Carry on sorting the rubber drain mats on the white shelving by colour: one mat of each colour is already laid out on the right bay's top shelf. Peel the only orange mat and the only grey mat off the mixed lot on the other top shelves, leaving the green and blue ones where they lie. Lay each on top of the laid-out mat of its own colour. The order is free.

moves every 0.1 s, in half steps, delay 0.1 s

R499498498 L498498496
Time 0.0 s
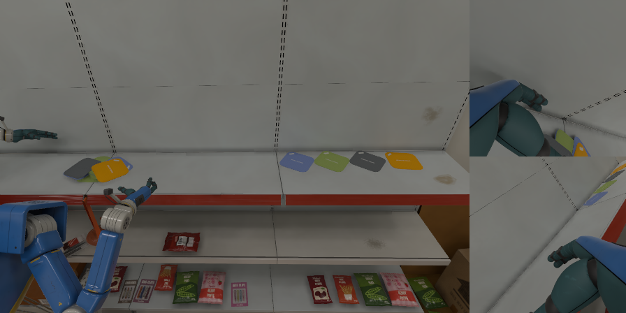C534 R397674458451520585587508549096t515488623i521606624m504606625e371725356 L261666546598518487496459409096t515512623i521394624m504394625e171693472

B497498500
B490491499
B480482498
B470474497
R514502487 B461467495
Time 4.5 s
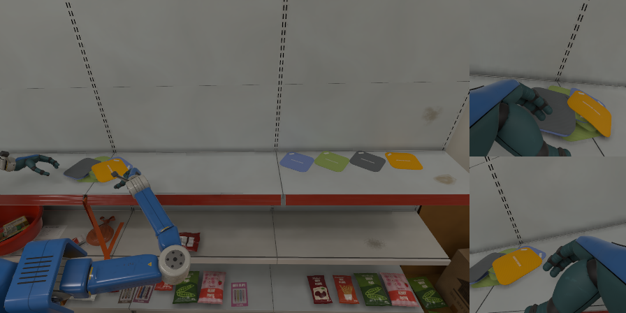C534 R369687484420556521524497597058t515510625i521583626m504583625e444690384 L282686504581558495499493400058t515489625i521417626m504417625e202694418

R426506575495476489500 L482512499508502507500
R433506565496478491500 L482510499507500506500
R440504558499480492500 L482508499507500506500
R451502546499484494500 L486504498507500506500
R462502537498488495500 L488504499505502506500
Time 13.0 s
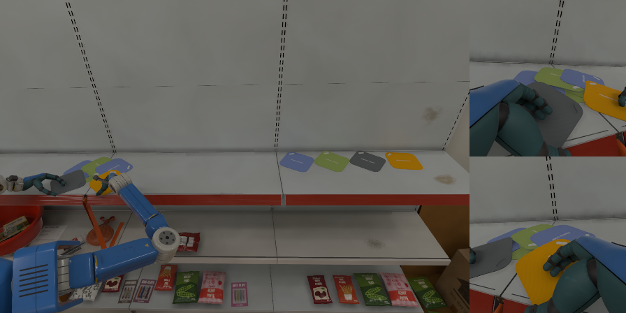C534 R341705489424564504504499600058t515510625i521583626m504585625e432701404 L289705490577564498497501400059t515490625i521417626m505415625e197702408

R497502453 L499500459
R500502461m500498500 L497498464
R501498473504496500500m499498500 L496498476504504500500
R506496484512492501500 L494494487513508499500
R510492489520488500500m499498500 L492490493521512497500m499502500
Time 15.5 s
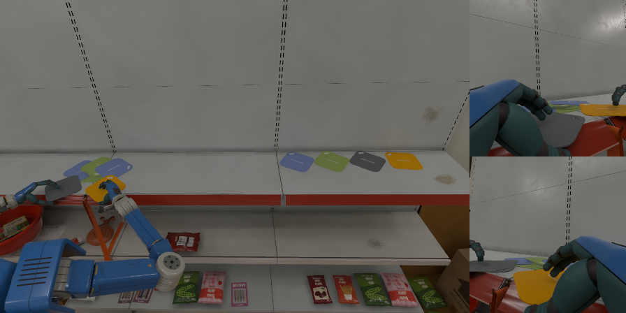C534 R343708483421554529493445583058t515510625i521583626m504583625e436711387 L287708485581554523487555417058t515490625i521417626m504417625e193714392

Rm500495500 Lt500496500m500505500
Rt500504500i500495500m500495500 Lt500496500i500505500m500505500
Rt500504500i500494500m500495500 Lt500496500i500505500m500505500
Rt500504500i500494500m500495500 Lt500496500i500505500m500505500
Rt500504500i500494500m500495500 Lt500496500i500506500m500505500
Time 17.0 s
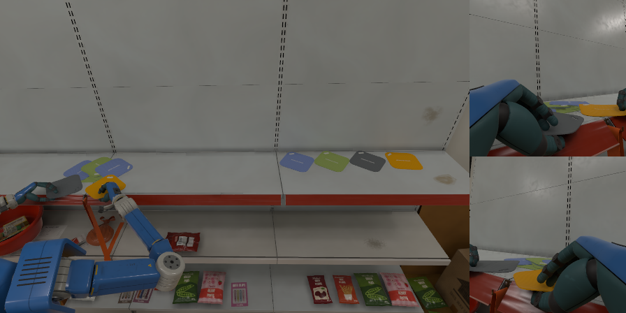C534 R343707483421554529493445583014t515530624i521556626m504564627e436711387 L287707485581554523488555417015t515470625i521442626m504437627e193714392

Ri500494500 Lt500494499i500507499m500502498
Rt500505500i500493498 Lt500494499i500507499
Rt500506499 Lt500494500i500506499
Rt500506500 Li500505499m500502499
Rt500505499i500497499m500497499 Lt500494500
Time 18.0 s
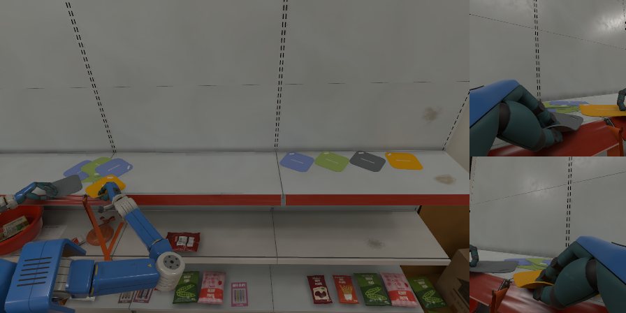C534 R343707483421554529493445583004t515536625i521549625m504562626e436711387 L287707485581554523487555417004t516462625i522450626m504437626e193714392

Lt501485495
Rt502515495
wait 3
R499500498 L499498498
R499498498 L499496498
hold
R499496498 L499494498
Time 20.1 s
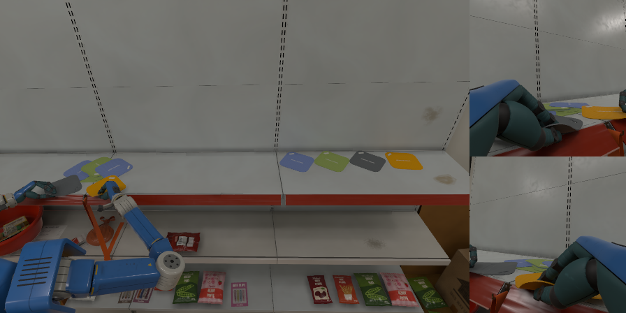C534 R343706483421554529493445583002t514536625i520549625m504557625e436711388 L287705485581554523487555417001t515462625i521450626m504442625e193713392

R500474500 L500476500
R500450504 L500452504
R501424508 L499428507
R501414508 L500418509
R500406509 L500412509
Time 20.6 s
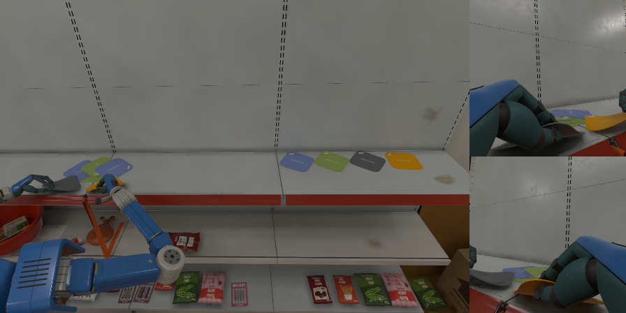C534 R343693484421554528493446584001t514536625i520549625m504557624e437705392 L287694486581554523487555417001t515462625i521450626m504443624e192708397

R500404511 L500408511
R501406517498502501500 L500408515500498500500
R502410523496508500500 L501412522497496499500
R504422538489516500500 L500422535489488500500
R505438550485524500500 L502434548483480501500
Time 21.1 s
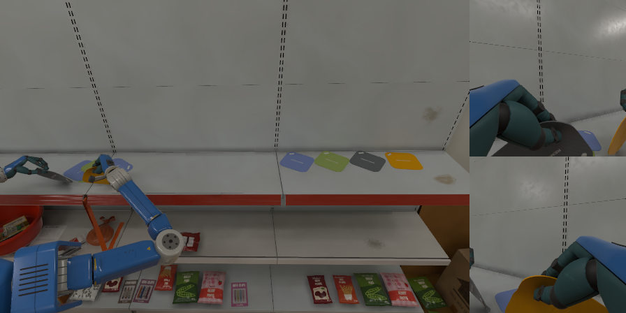C534 R343671490423555530497449586001t514536625i520549625m504556624e435695403 L287672492580555524490552415000t515462625i521450626m504444624e194697407

R507454558480530500500 L504448557481474502500
R507464558480530500500 L504460562481474502500
R506470552482530499500 L504468557482474504500
R505474546484526498500 L502472549482476504500
R504478538487522499500 L503476540486480502500
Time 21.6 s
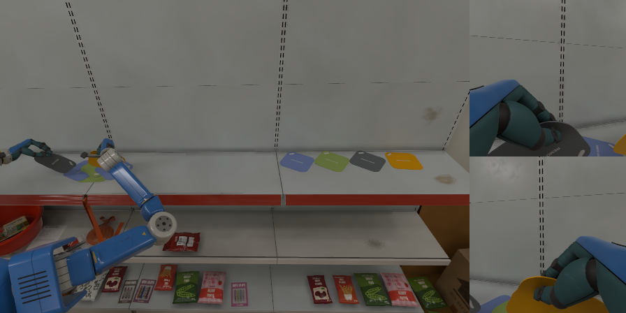C534 R345662506432562539520465591001t514536625i520549625m504556624e426687416 L287662508572562531510535407000t515462625i521450626m504444624e203687420

R502480530489518500500 L501480532487484501500
R501486517 L501486517
R500492504497504499500 L500492504
hold
hold
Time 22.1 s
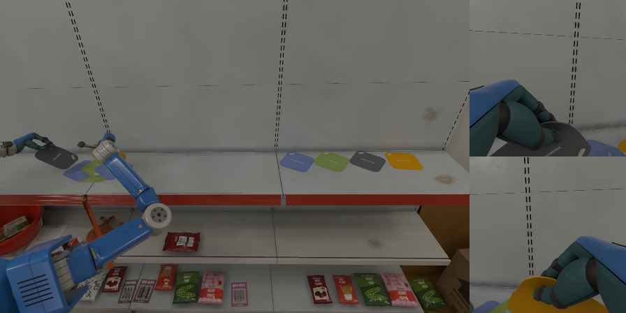C534 R345661510435564541526469591001t514536625i520549625m504556624e423684420 L288661512571563532515531406000t515462625i521450626m504444624e206684424

R500498496
hold
hold
hold
hold
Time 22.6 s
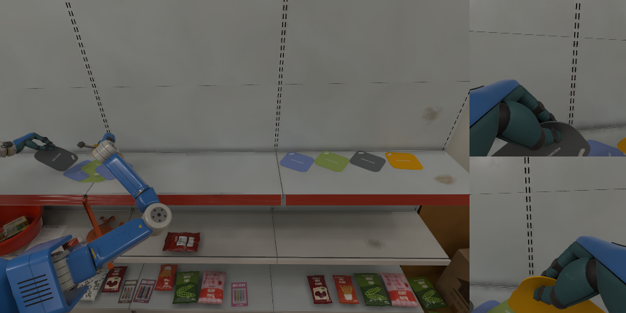C534 R345661510435564541526469591001t514536625i520549625m504556624e423684420 L288661512571563532515531406000t515462625i521450626m504444624e206684424

hold
hold
hold
hold
B500499500
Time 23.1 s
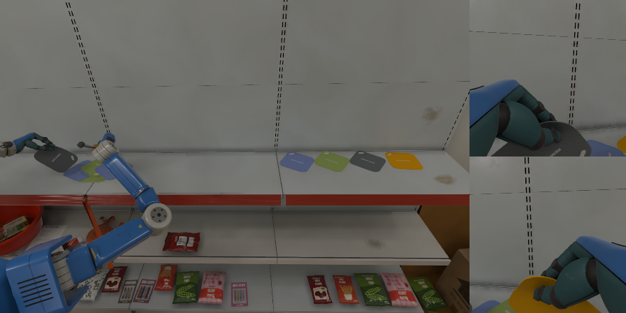C534 R345661510435564541526469591001t514536625i520549625m504556624e423684420 L288661512571563532515531406000t515462625i521450626m504444624e206684424

B500497500
B501494500
B501490500
B502486499
B502482499
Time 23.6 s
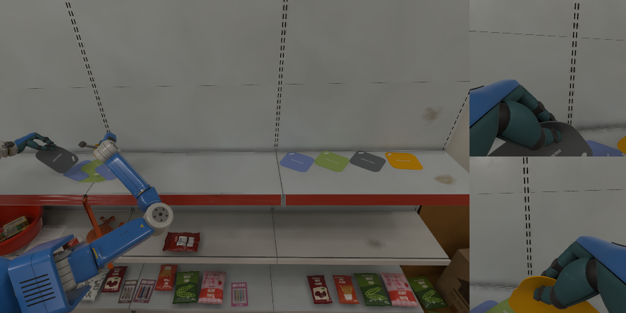C534 R348661510435564541526469591001t514536625i520549625m504556624e427684421 L291661513571563532515531406000t515462625i521450626m504444624e210684425

B502479499
B502476499
B503472499
B504469499
B504465498
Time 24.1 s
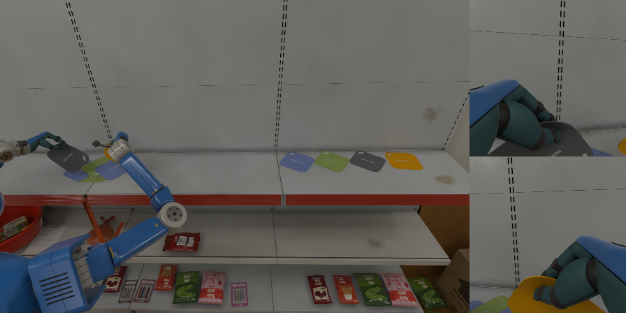C534 R365661511435564541527469591001t514536625i520549625m504556624e440684421 L307661514571563532514531406000t515462625i521450626m504444624e224684427

B504461498
B505458498
B505455498
B505452498
B505449498
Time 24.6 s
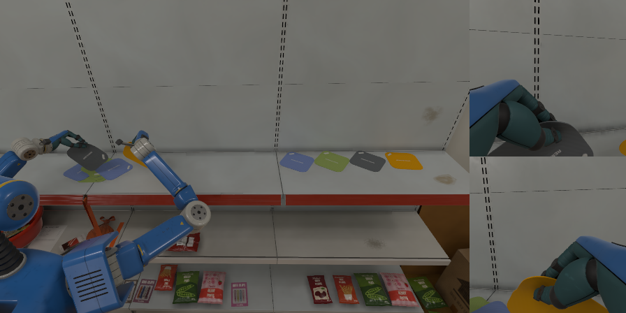C534 R386661513435564541527469591001t514536625i520549625m504556624e463684422 L329661516571563531514531406000t515462625i521450626m504444624e247684429

B506447498
B506444497
B507442497
B507439497
B507436498
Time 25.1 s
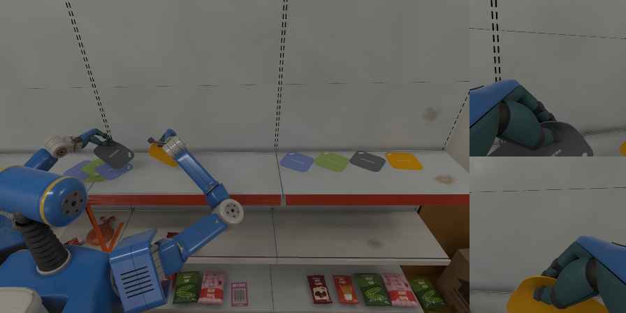C534 R418661515436564542528469591001t514536625i520549625m504556624e494684424 L360661519571563531513531406000t515462625i521450626m504444624e278684433

B507435498
B507433497
B507431496
B508428497
B508427497
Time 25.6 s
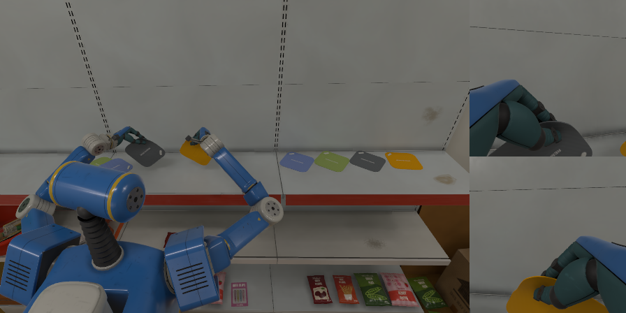C534 R459661517436564543529469590001t514536625i520549625m504556624e530684425 L402661522572563530512531406000t515462625i521450626m504444624e314684436

B508426497
B508426496
B509424496
B509423497
B508421497
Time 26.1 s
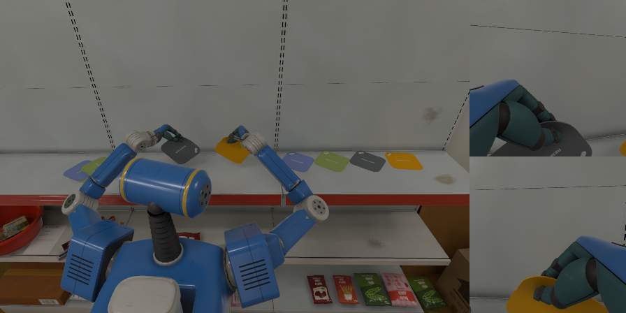C534 R497661519437564544530469590001t514536625i520549625m504556624e571684426 L439661524572563529511531406000t515462625i521450626m504444624e355684440

B508420497
B508421496
B509420496
B509420496
B509421497
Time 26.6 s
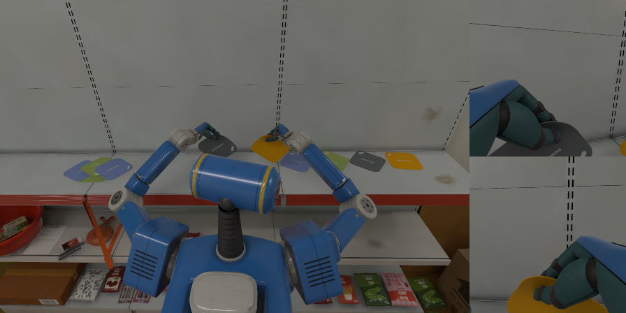C534 R541661521437564544531469590001t514536625i520549625m504556624e613684427 L484661526572563528509531406000t515462625i521450626m504444624e398684443

B509421497
B508422497
B508423496
B508423496
B509424497
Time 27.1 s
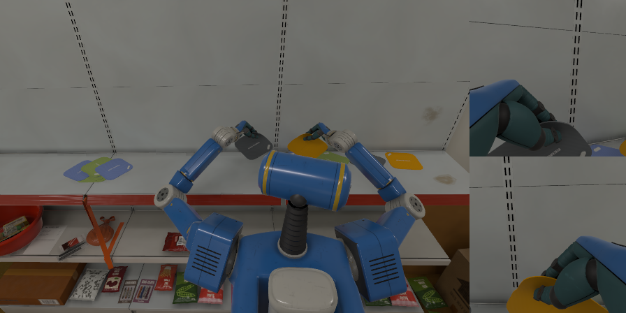C534 R584661521438564545532469589001t514536625i520549625m504556624e656684427 L527661528573563527508531405000t515462625i521450626m504444624e440684446

B508427497
B508428497
B508428497
B508430497
B507433497
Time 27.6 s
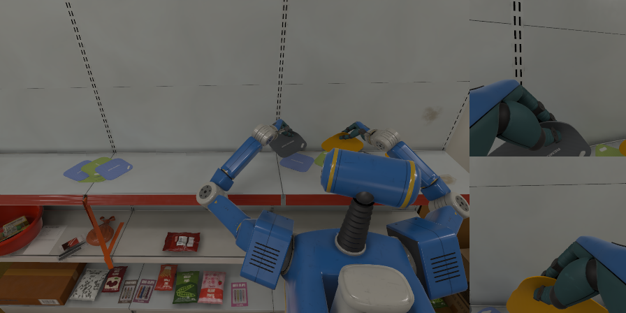C534 R628661522438564546534469589001t514536625i520549625m504556624e694684427 L571661529573563526507531405000t515462625i521450626m504444624e479684448

B507434497
B507436497
B507438497
B506441497
B506443497
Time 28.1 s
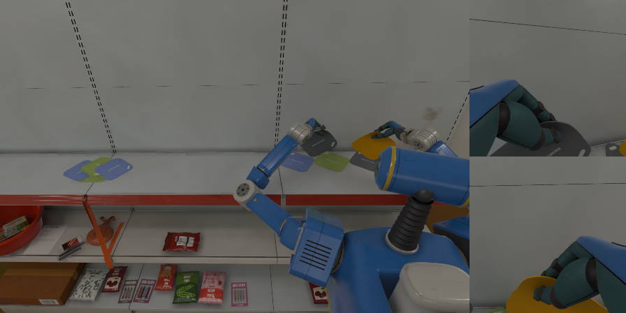C534 R663661522439564546534469589001t514536625i520549625m504556624e728684426 L606661530573563525506531405000t515462625i521450626m504444624e513684450

B506447498
B506449498
B505452498
B505455498
B504458498
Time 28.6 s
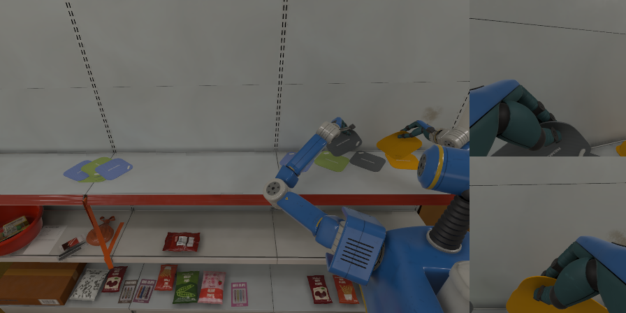C534 R688661522439564547535469588001t514536625i520549625m504556624e755684425 L631661530573563525505531405000t515462625i521450626m504444624e540684450

B504462498
B504465498
B504468499
B503472499
B503475499
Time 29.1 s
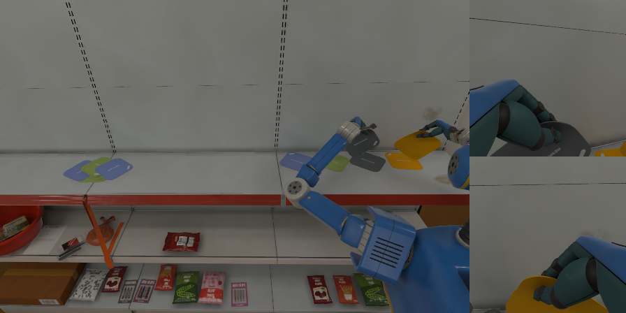C534 R707661521439564547536469588001t514536625i520549625m504556624e774684424 L650661530573563525505531405000t515462625i521450626m504444624e559684451

B502479499
B502482499
B501486499
B501490500
B501494500
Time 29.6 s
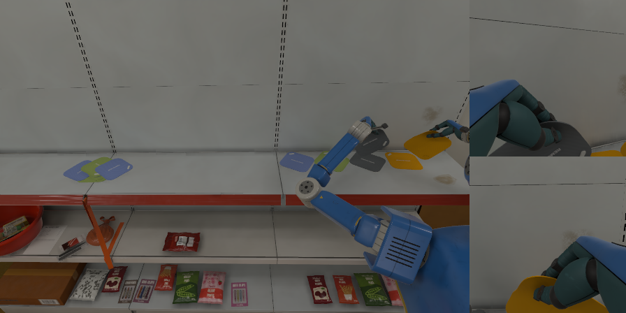C534 R716661521439564547536469588001t514536625i520549625m504556624e783684424 L659661529573563524505531405000t515462625i521450626m504444624e568684451

hold
hold
hold
hold
hold
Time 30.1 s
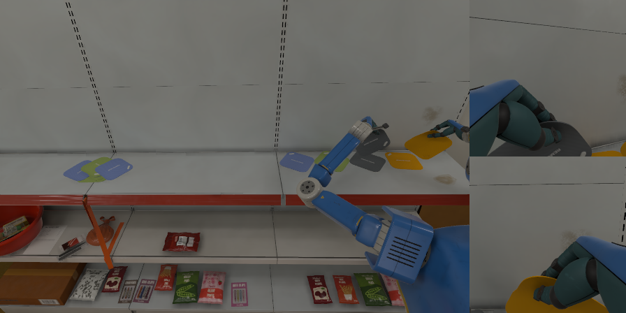C534 R716661521439564547536469588001t514536625i520549625m504556624e783684424 L659661530574563524505531405000t515462625i521450626m504444624e569684451

hold
hold
hold
hold
hold
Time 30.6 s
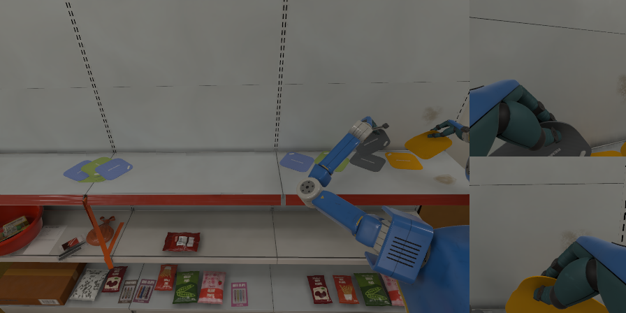C534 R716661521439564547536469588001t514536625i520549625m504556624e783684424 L659661530574563524505531405000t515462625i521450626m504444624e569684451

hold
hold
hold
hold
hold
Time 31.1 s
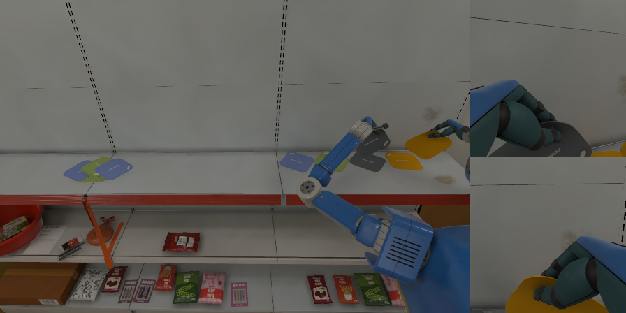C534 R716661521439564547536469588001t514536625i520549625m504556624e783684424 L659661530574563524505531405000t515462625i521450626m504444624e569684451

hold
hold
hold
hold
hold
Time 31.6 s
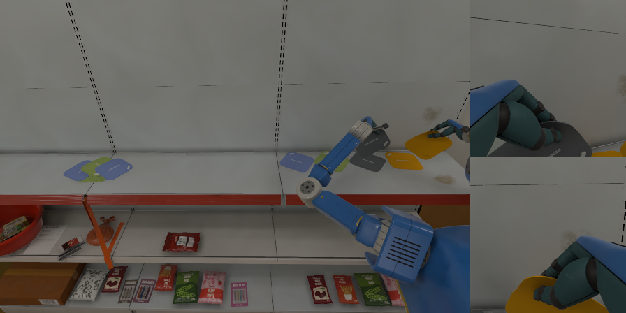C534 R716661521439564547536469588001t514536625i520549625m504556624e783684424 L659661530574563524505531405000t515462625i521450626m504444624e569684451

hold
hold
hold
hold
hold
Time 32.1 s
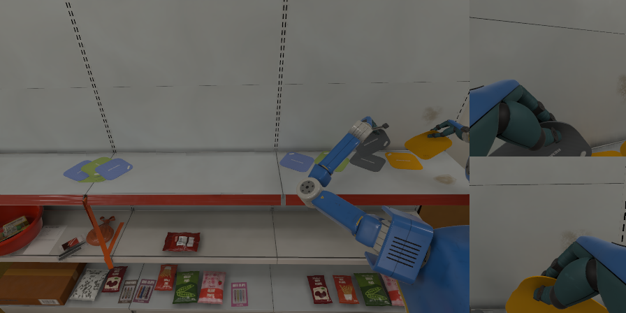C534 R716661521439564547536469588001t514536625i520549625m504556624e783684424 L659661530574563524505531405000t515462625i521450626m504444624e569684451

hold
hold
hold
hold
hold
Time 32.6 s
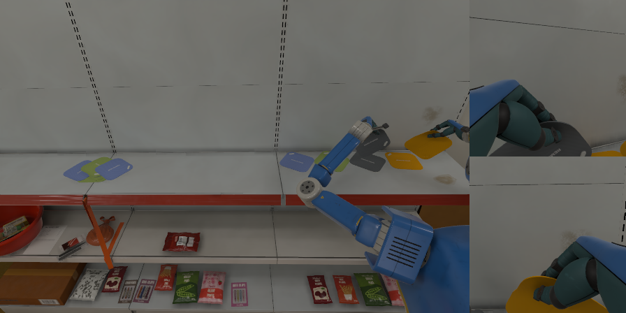C534 R716661521439564547536469588001t514536625i520549625m504556624e783684424 L659661530574563524505531405000t515462625i521450626m504444624e569684451

hold
hold
hold
hold
hold
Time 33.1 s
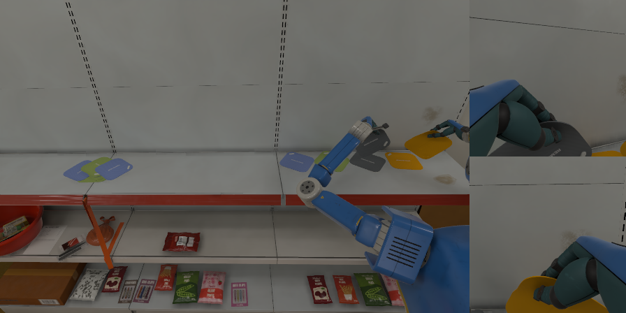C534 R716661521439564547536469588001t514536625i520549625m504556624e783684424 L659661530574563524505531405000t515462625i521450626m504444624e569684451

R507502521505500498500 L502502519504500500500
R514506546511498495500 L505508540512500501500
R519512566514498496500 L507514558516498502500
R521514572515498495500 L507516565518498501500
R520514570515498495500 L508512562515498500500
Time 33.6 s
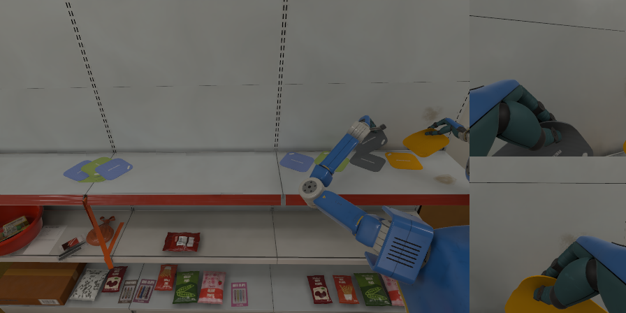C534 R720664535441561552533459585001t514536625i520549625m504556624e780687427 L660664542573561531505541409000t515462625i521450626m504444624e573686453

R521510565515498495500 L507510554515498500500
R516506554514498496500 L505506546515498500500
R517506547513498494500 L503508540513500501500
R511504539511498495500 L504506533510500502500
R509506529 L503506525507498501500
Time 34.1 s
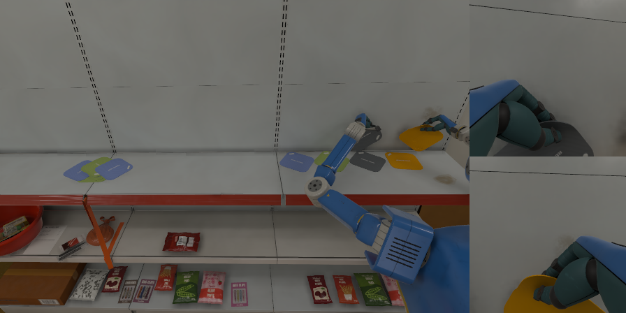C534 R724666548442558557529450581001t514536625i520549625m504556624e775688432 L661666553572558537505550413000t515462625i521450626m504444624e579687456

R499518512499504503500 L501514508502498499500
R489530494491510504500 L501526488493500499500
R473530479487518506500 L500528467484500498500
R465518472485526507500 L500524452479500498500
R462512469486530508500e481518511 L500526441478500499500e483516488
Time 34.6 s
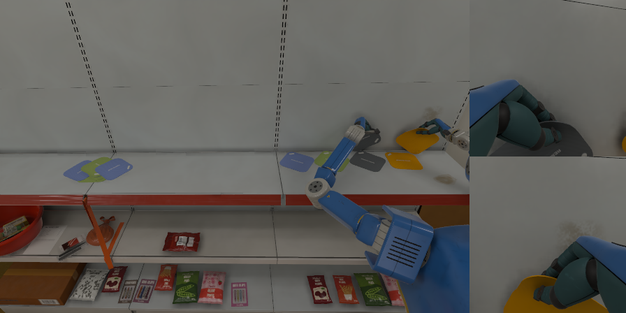C534 R720673547447561560543458580001t514536625i520549625m504556624e772692433 L662673548573561532506541409000t515462625i521450626m504444624e577690455

R462514469484532509500 L502528440475500498500
R463520471485532511500 L503532444475500498500
R463524471485530511500 L504536446476500500500
R463530471485530511500 L503544448476502500500
R463532471486530513500 L501548453478502499500
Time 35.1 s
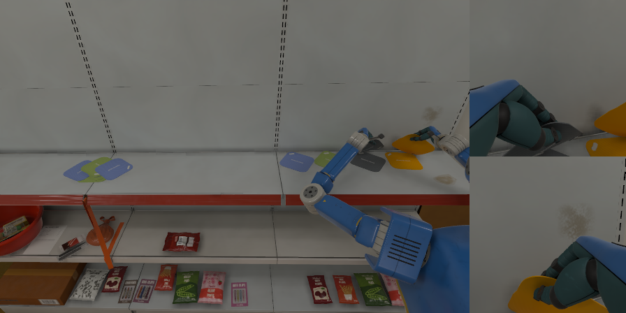C534 R711680540458564565567473570001t514536625i520549625m504556624e765697437 L663684535573565519506521402000t515462625i521450626m504444624e572693451

R459542468485526516500 L501550458479500498500
R459554468483520516500 L502552462484500498500
R464562468487514515500e474532501 L504552470489500500500
R471566474492510510500e482534495 L503550477
R477562478 L502544479498502501500
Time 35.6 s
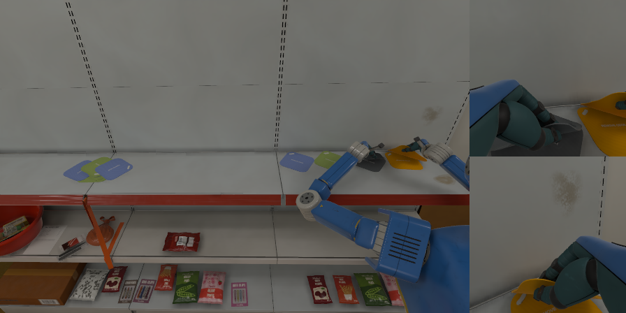C534 R702693533460566564578488561001t514536625i520549625m504556624e757705438 L663696527574566512506511401000t515462625i521450626m504444624e569699447

R482554484498502501500 L503540481
R485544487 L502532486
R489534490 L502524490
R495518494 L501512493
hold
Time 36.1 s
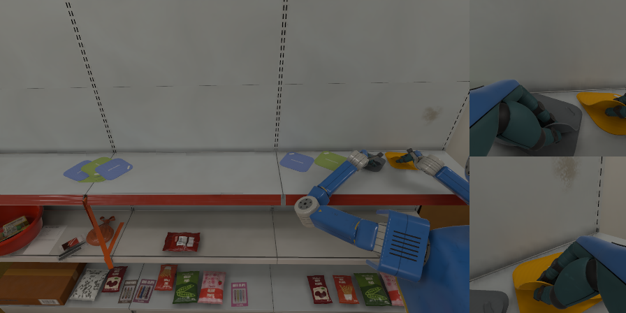C534 R699704531460566564579489561002t514536625i520549625m504557624e756711435 L663704524574566512506511401000t514462625i521450626m504444624e568703445

R502498499498500501500
R502498499
hold
hold
hold
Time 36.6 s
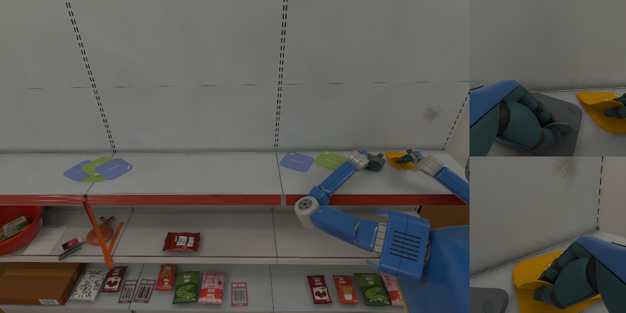C534 R699704531460567563579490561001t514536625i520549625m504557624e755711435 L663704524574566512506511401000t514462625i521450626m504443624e568703445

R501498497 L501500497
R498498496t501509497i501496498m500504500 Lt501491497i500505498m500496501
R498498495t501492500i502514502m500515502 L501500493t501509500i501485502m500485502
R495498494t501477500i501532502m500525502 L502500490t501525500i500473501m500475502
R495496494t501474499i500533501m500521501 L502498490t501529500i500469500m500478502
R492494493t500478499i499524498m500519499 L502494490t500525499i499479499m500480500
R491492491t500490499i500512497m500508499 L501492487t500511499i500488498m500491499
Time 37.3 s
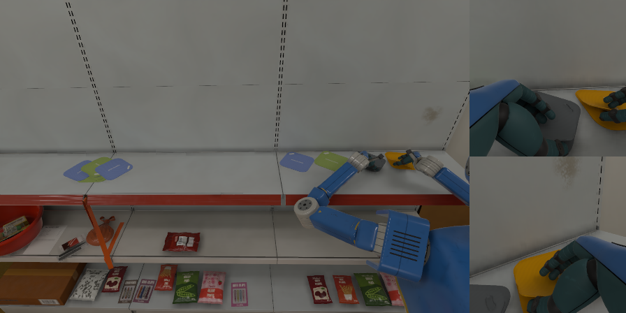C534 R697704529460567563579490561056t515511624i521581626m504584625e755711435 L664704522574567511506511401057t515490625i521419626m504416626e567704444

R487490486m500503500 L502490479m500496499
R483482481 L501482473m500501500
R480470476e495488509 L500470465i500499500
R489454466e501482508 L493456455
R501440453e510478507 L485444447e478482490
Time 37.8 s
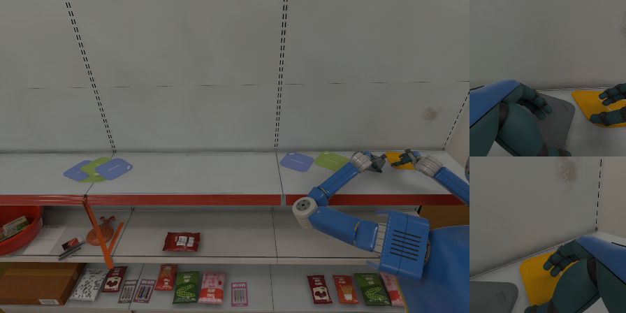C534 R694699525460567563579490561060t515509624i521584625m504584625e754709437 L663699516574566511506511401061t515491624i521416625m504415625e564702442

R516430442e519478503 L476430441
R527426438 L468426440500500500500
R531426438 L467426440
R528432441 L468430444
R525440449 L473438451
